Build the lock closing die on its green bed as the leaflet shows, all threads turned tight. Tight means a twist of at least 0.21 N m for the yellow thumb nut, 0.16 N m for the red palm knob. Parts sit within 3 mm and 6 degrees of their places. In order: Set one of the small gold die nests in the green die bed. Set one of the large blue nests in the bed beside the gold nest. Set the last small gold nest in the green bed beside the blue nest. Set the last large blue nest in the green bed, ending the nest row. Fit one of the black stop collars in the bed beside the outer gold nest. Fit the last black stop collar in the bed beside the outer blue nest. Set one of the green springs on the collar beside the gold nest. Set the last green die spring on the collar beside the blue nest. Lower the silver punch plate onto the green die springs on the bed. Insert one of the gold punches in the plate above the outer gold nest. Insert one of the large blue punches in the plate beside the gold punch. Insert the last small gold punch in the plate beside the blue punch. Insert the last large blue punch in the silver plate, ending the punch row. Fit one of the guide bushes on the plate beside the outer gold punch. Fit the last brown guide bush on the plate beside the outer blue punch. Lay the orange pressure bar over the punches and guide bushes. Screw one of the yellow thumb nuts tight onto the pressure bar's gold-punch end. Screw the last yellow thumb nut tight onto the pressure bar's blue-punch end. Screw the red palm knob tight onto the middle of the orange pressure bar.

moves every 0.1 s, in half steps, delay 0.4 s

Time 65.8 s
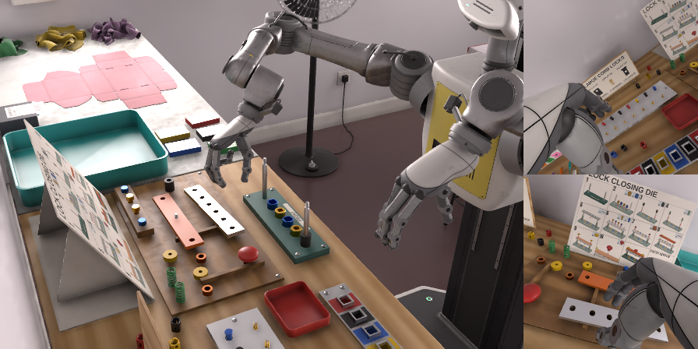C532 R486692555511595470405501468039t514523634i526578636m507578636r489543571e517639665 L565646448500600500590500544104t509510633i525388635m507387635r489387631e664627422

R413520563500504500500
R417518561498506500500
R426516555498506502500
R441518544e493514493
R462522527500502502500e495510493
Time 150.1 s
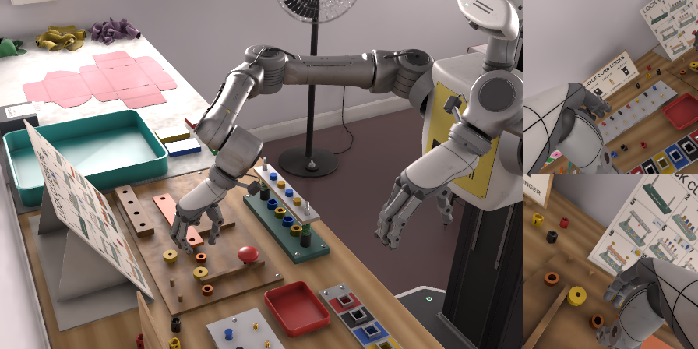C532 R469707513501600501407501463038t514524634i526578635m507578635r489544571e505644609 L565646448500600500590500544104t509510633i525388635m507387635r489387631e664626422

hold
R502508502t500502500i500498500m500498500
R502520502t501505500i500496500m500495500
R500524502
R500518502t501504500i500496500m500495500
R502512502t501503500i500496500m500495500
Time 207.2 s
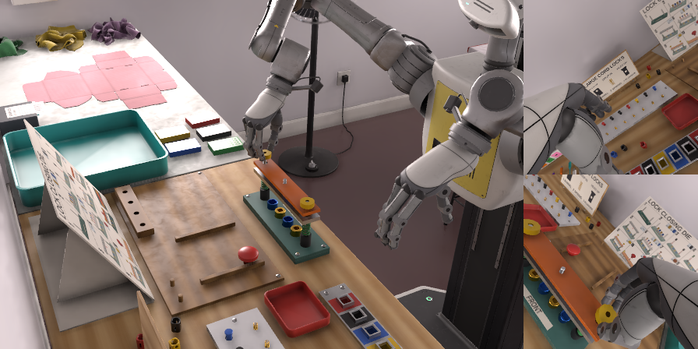C532 R504683572500600500430500428023t515529634i526569636m506568635r488546560e533608673 L565646448500600500590500544104t509510633i525388635m507387635r489387631e664626422

Rt501514496i498491497
Rt501514496
Rt501514496
Rt501511498i499494499m500496499
Rt500504500i500498500m500499500
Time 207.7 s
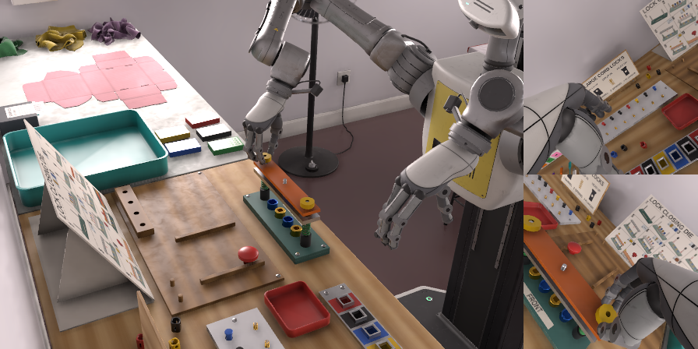C532 R504685572499600500430500428023t515529634i526569636m506568635r488546560e533609673 L565646448500600500590500544104t509510633i525388635m507387635r489387631e664626422

R502498502t500499500i500501500m500501500
hold
Ri500501500m500501500
Rt500499500i500501500m500501500
R501500504t500497500i500503500m500503500
R499500524t499494500i500507500m500508500r500499503
R498500544t499495500r500499506
R500500551t500498500i499503499
R509500549t500501500r501499506
R526500534i499492498r501499505
R542498516500500498500i500490499r501499505
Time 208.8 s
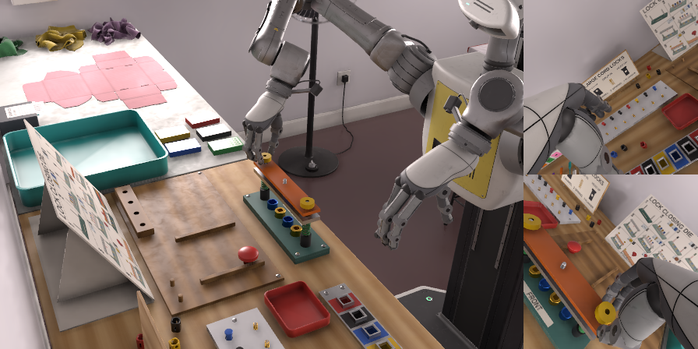C532 R504685573499600500430500428030t515526634i526573636m506571635r488546560e534610675 L565646448500600500590500544104t509510633i525388635m507387635r489387631e664626422

R546498495i501490499r500499503
R545498476i501494500e488482477
R537500464i501499500
R530500461i501502500m501501500
R517502456i501504501m502506502
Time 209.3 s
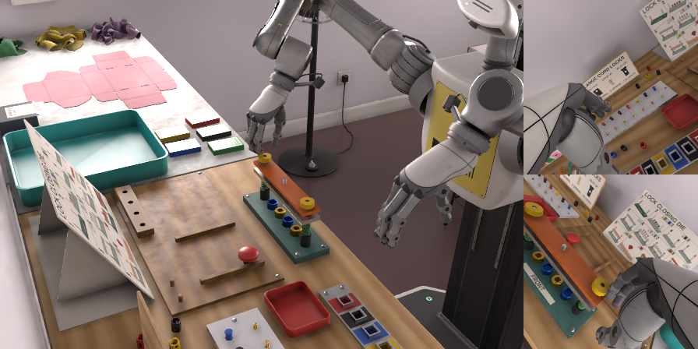C532 R508686584500600500430500429039t514524634i524579635m506578635r489544570e542614685 L565646449500600500590500544104t509510633i525388635m507387635r489387631e664626422

R500504455m502509503
R479504470m501510503
R462502487m501510503
R459500510m500508502
R460500529
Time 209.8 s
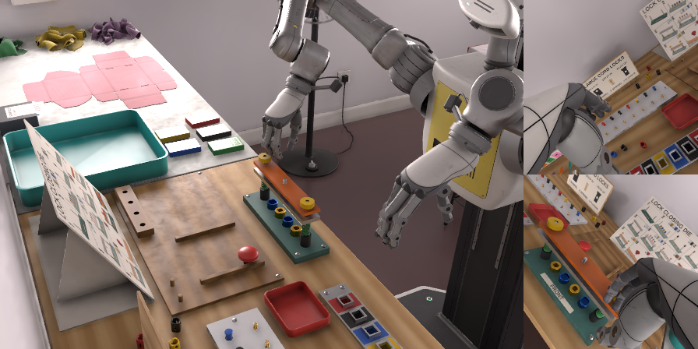C532 R516685576499600500430499429033t514524634i526575635m506571633r489544571e537609677 L565646448500600500590500544104t509510633i525388635m507387635r489387631e663626422

R464500538m498500500
R472500539m498496499
R488500542i498495499m499495499
R506502544i497491499m500495499
R526500534i498489498e524504525
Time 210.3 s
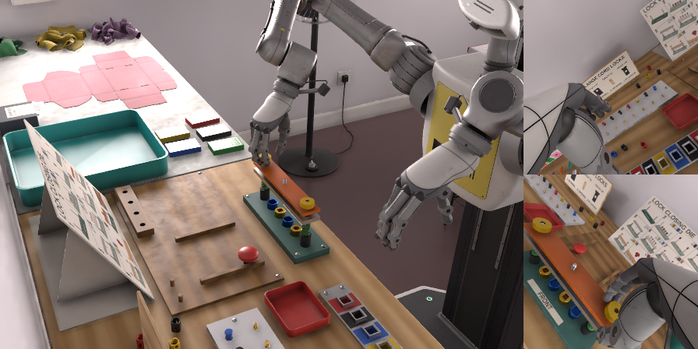C532 R508685573500600500430500428041t514524634i526577636m508585637r489544571e534610675 L565646448500600500590500544104t509510633i525388635m507387635r489387631e663626422

R541500518i499487498
R545498497i500489498
R541498477i501496499
R535500466i501502501
R530500463i501505501
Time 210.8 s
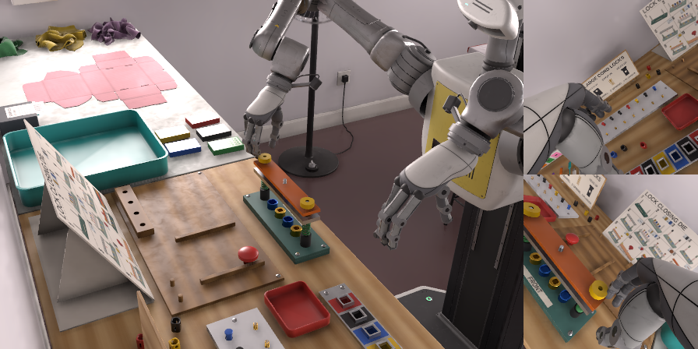C532 R506686583500600500430500429040t514524634i524582636m507579636r489544571e541613684 L565646448500600500590500544104t509510633i525388635m507387635r489387631e664626422

R517502456i501505501m501507502
R500502455m501509502
R479504470m501510502e477486461
R461502488m501510502
R457500510m500508502
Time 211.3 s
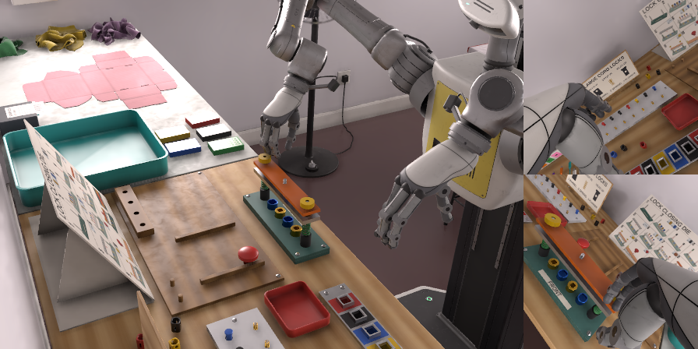C532 R515685579500600500430500429032t514524634i525573635m506571633r489544571e538610680 L565646449500600500590500544104t509510633i525388635m507387635r489387631e663626422

R460500529
R464500538
R470500539m499496500
R485500544m499495499
R505500546i498492499m500495499
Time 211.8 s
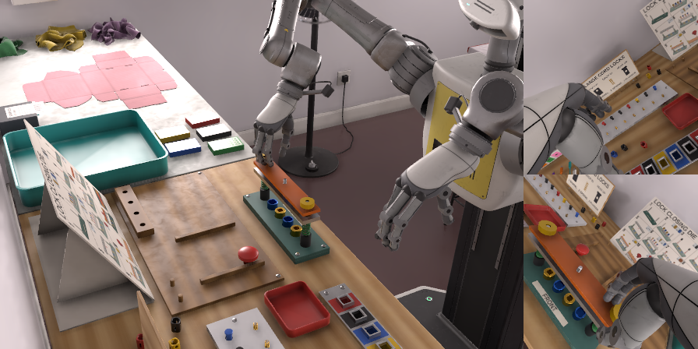C532 R511686571500600500431500428039t514524634i526577635m508581636r489544571e533608673 L565646448500600500590500544104t509510633i525388635m507387635r489387631e663626422

R526500536i498489499m500496499
R541500518i499487499
R545500497i500489499
R543500478i501495500
R535500468i501501500
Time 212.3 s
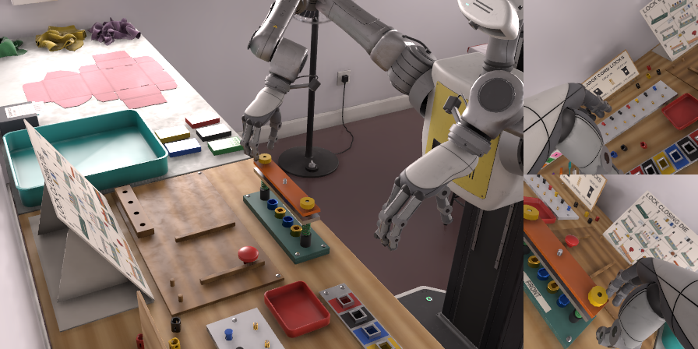C532 R504686580500600500430500428043t514524634i526586636m507581636r489544571e539613682 L565646448500600500590500544104t509510633i525388635m507387635r489387631e664626422

R530500463i501504500e473476458
R516502458i501505500m501507502e469474449
R500502457m501509502
R477502469m501510503
R462502487m501510503
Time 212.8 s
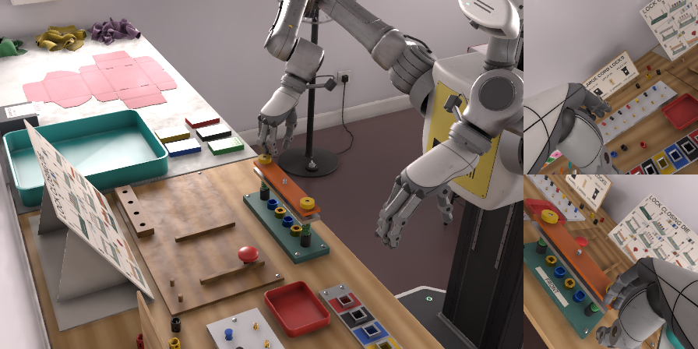C532 R513686581500600500430500429033t514524634i525572635m506574634r489544571e539612682 L565646448500600500590500544104t509510633i525388635m507387635r489387631e663626422

R459500510
R460500529m499505501
R464500538m499500500
R470500539m498496499
R485500544i498496500m499495499
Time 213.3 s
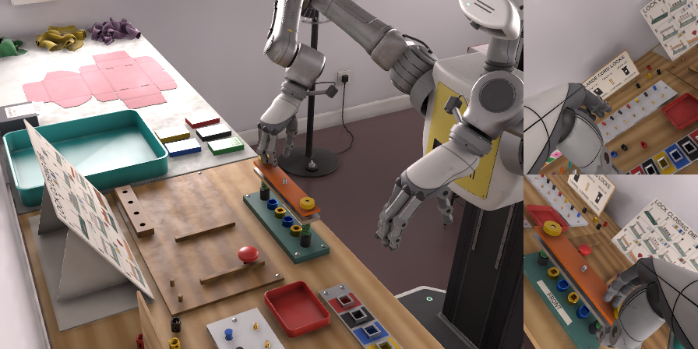C532 R512686571500600500430500428038t514524634i526577635m508579635r489544571e533608672 L565646448500600500590500544104t509510633i525388635m507387635r489387631e663627422

R503500545i498492500m500495499
R525500538i498489499
R541500520i499487499
R545498497i500488498
R543498478e488482479
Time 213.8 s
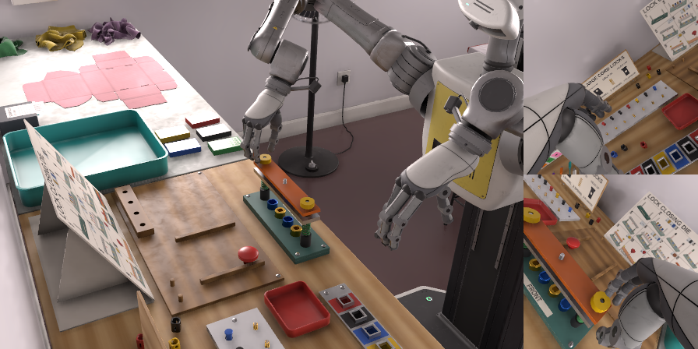C532 R504686579500600500430500428044t514524634i527586636m507581636r489544571e537612680 L565646448500600500590500544104t509510633i525388635m507387635r489387631e664626422

R535500468i501501500
R530500463i501505501
R519502453
R504502448m501507502
R475502459m500508502
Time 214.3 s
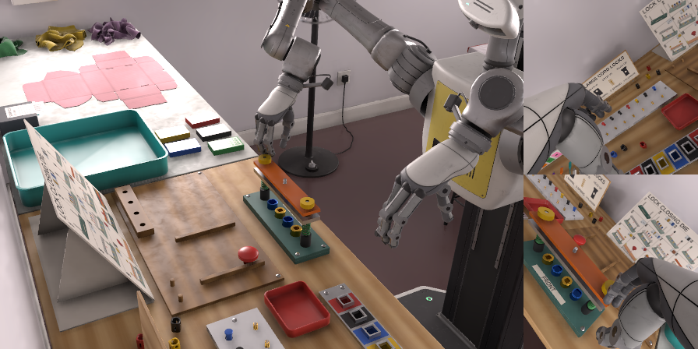C532 R513686582500600500430500429034t514524634i524572634m507577635r489544571e540612683 L565645449500600500590500544104t509510633i525388635m507387635r489387631e663626422

R454500477i500501500m500501500
R448498504e496504497
R455500524
R473500521
R492500509
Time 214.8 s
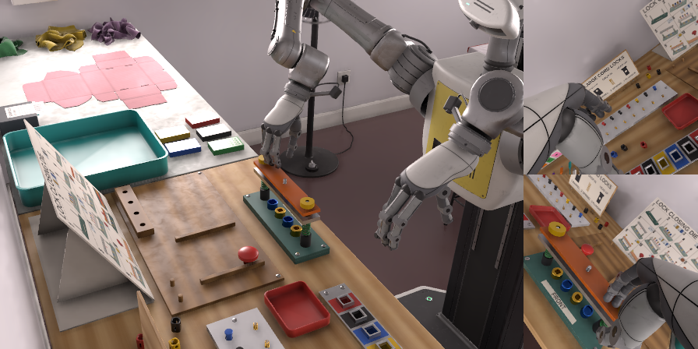C532 R514686570500600501430501428038t514524634i525577635m507579636r489544571e532608671 L565646448500600500590500544104t509510633i525388635m507387635r489387631e663626422

hold
hold
hold
R502498502
Rt500503500i500497500m500496500
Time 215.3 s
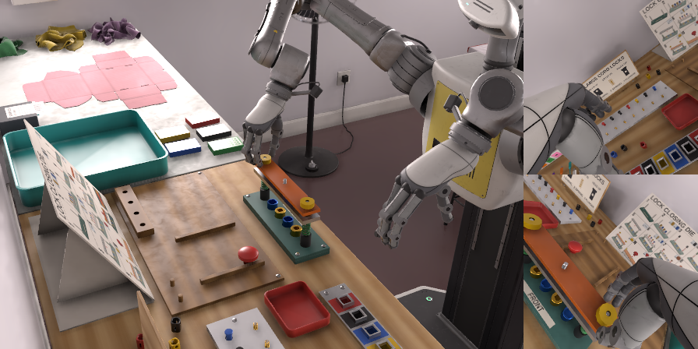C532 R505687572500600500430500428038t514524634i525578635m507578635r489544571e532609673 L565645448500600500590500544104t509510633i525388635m507387635r489387631e664626422

Rt501505500i500495500m500495500
Rm500495500
Rt501504500i500495500m500495500
Rt500499500i500495500m500495500
Ri500495500m500495500
Ri500495500m500495500
